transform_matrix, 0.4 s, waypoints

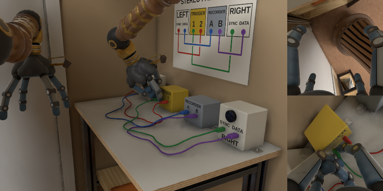R 731 93 851, 52 -18 -83, -78 27 -56, 0, tips 0 19 148, 20 0 179, 0 -25 109, -20 0 179. L 313 248 861, -7 -15 -99, 11 -98 14, 195, tips 0 110 179, 110 0 179, 0 -110 179, -110 0 179. Base. Camera 1 -575 1127, 68 69 -26, 71 -70 0
right matrix: -0.330 -0.785 0.525 0.731 -0.944 0.273 -0.185 0.093 0.002 -0.556 -0.831 0.851; gripper: 0.000; thumb: 0.000 0.019 0.148; index: 0.020 0.000 0.179; middle: 0.000 -0.025 0.109; ring: -0.020 0.000 0.179
left matrix: 0.991 0.114 -0.067 0.313 0.103 -0.983 -0.151 0.248 -0.083 0.143 -0.986 0.861; gripper: 0.195; thumb: 0.000 0.110 0.179; index: 0.110 0.000 0.179; middle: 0.000 -0.110 0.179; ring: -0.110 0.000 0.179
base: 0.000 0.000 0.000

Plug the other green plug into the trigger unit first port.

right matrix: -0.321 -0.783 0.533 0.721 -0.947 0.264 -0.183 0.096 0.002 -0.563 -0.826 0.850; thumb: 0.000 0.023 0.145; index: 0.019 0.000 0.178; middle: 0.000 -0.026 0.113; ring: -0.020 0.000 0.178
left matrix: 0.991 0.114 -0.067 0.313 0.103 -0.983 -0.150 0.248 -0.083 0.142 -0.986 0.861
